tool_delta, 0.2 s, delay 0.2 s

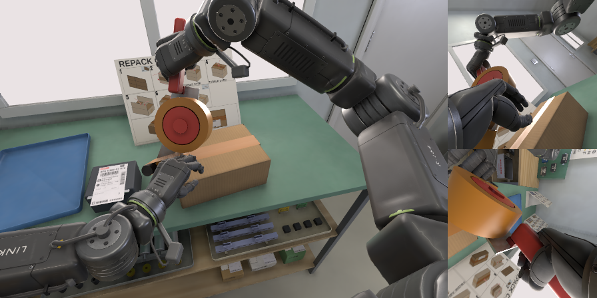R -100 189 451, -18 64 75, -92 15 -35, 0, tips 8 33 88, 17 27 85, 5 25 68, -6 21 66, -15 22 64. L -58 346 303, 35 67 66, -28 74 -61, 14, tips 13 -26 104, 18 -53 105, 4 -53 105, -10 -52 102, -21 -52 91. Base. Head -26 41. Camera 1344, 0 66 75, 100 0 0

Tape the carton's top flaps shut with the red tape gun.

R583395526514552563500t502508493i500499500m500500497r500500496l502501496 L390557448475474488499t500501500i500500500m500499500r499498500l497496501 B500500500
